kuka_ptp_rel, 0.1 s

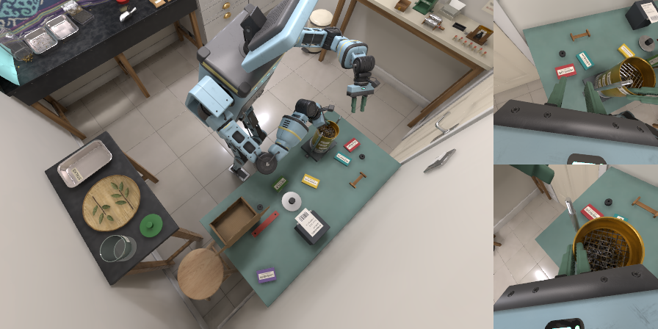R joints 80 8 -74 109 -146 79 47, 454 126 177, 50 48 -72, 68 -73 -1, 6. L joints 73 56 -45 109 -103 69 -2, 547 245 224, 46 -45 -77, -71 -71 0, 35. Torso joints 470. Base. Camera 511 -608 1168, -23 29 -93, 80 59 -2

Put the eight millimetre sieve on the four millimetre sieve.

R: GRIP(27.7)
